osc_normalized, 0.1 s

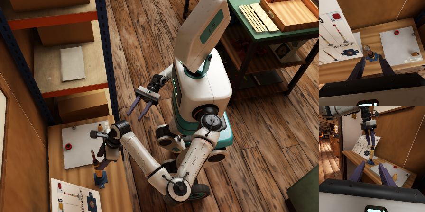R 342 6 140, 60 80 -10, 80 -60 0, 52. L 510 259 187, 39 2 -92, 6 -100 0, 52. Base. Camera 387 796 1311, -12 -58 -81, -99 14 5

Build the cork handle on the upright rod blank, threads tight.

[0.000, 0.000, 0.000, 0.000, 0.000, 0.000, 0.18, -0.144, -0.008, 0.034, 0.000, 0.000, 0.000, 0.19, 0.000, 0.000, 0.000]
